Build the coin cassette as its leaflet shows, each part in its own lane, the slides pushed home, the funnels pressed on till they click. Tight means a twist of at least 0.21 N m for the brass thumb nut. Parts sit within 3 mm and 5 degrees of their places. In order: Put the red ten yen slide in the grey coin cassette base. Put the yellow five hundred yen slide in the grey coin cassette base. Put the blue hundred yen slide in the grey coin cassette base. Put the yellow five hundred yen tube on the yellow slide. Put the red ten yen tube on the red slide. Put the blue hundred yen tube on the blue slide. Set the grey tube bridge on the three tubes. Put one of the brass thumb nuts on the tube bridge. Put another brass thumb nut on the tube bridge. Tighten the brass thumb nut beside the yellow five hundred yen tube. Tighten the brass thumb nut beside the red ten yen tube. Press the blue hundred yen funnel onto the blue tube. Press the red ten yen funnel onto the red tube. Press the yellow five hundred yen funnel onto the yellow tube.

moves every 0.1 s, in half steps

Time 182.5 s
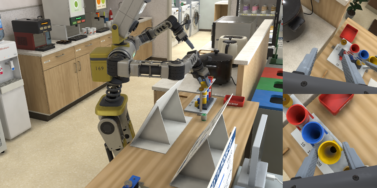C521 R592657687539588526556500417054e540608607 L580612744564577498497500400053e510602799

R490468493
R480436487
R473416486505500494500
R471414487508498488500
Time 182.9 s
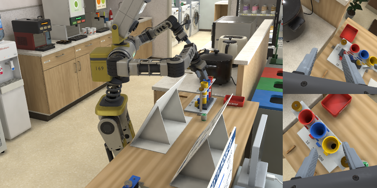C521 R587643685542586529556500417054e539602603 L580612744564577498497500400053e510602799

R471412490511496485500
R471410493512496484500
R470410491512498484500
R470412491511498485529
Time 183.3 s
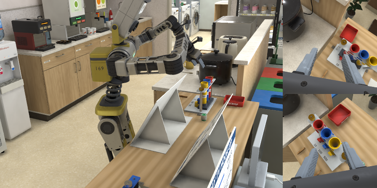C521 R581623683551578537558500419054e536596595 L580612744564577498497500400053e510602799

R473422494509498487500
R479436494508498488500
R488464495504498493500e489482485
hold
